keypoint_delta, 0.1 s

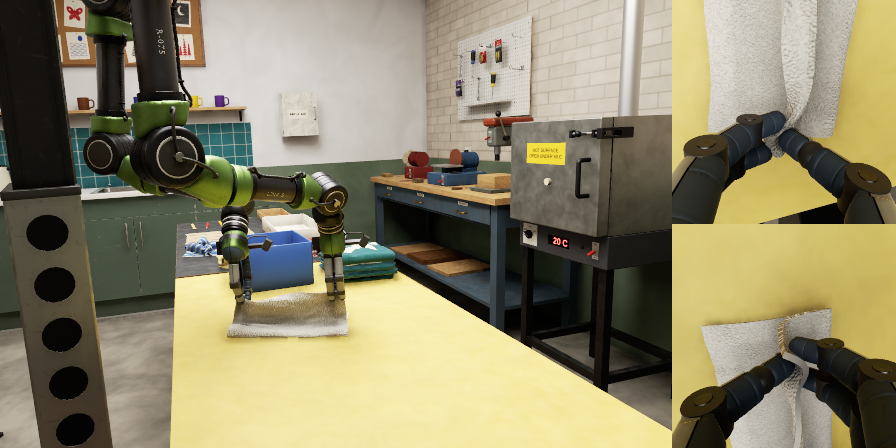R -12 349 1093, 5 98 -17, -6 -17 -98, 0, tips 0 -1 143, 12 12 145, -12 11 147. L -231 350 1102, 6 100 -8, -6 -7 -100, 0, tips 0 5 145, 12 -7 149, -12 -15 144. Base. Camera 1227, -1 17 99, 100 4 0

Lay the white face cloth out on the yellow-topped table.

R504517528495498484495496485t500521486i500485493m500478490 L504513522495499492495501492t500489495i500517493m500499501 B500500500
